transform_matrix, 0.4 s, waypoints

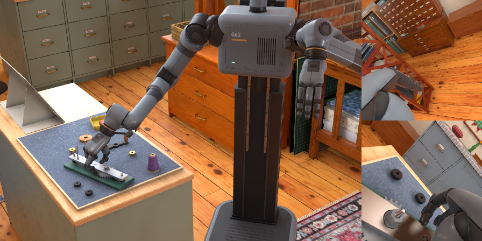R 455 -555 47, -4 -14 -99, 85 -52 4, 18, tips 17 23 109, 26 70 109, 6 45 64, -14 43 57. L 562 216 437, 0 1 -100, -100 1 0, 96, tips 17 13 122, 29 -106 123, 6 -107 125, -18 -107 121. Base. Camera 1977 253 1094, -85 -26 -45, -27 96 -3
right matrix: 0.518 0.854 -0.041 0.455 0.843 -0.518 -0.143 -0.555 -0.143 0.040 -0.989 0.047; gripper: 0.018; thumb: 0.017 0.023 0.109; index: 0.026 0.070 0.109; middle: 0.006 0.045 0.064; ring: -0.014 0.043 0.057
left matrix: -0.008 -1.000 -0.002 0.562 -1.000 0.008 0.009 0.216 -0.009 0.003 -1.000 0.437; gripper: 0.096; thumb: 0.017 0.013 0.122; index: 0.029 -0.106 0.123; middle: 0.006 -0.107 0.125; ring: -0.018 -0.107 0.121
base: 0.000 0.000 0.000

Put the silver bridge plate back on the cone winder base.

right matrix: 0.518 0.854 -0.040 0.455 0.843 -0.518 -0.143 -0.555 -0.143 0.041 -0.989 0.048; gripper: 0.016; thumb: 0.017 0.022 0.109; index: 0.026 0.071 0.109; ring: -0.013 0.043 0.057
left matrix: 0.001 -1.000 0.000 0.562 -1.000 -0.001 0.004 0.217 -0.004 0.000 -1.000 0.438
